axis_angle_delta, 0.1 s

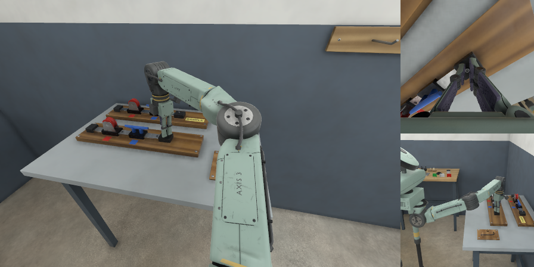R 721 391 62, -1 1 -100, -45 -89 0, 8. Base. Camera 237 33 467, 75 31 -58, 38 -93 0

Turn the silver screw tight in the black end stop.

position: 0.0 0.0 0.0; rotation: 0.02 -0.03 -1.00 2.0; gripper: 0.0
base: 0.0 0.0 0.0
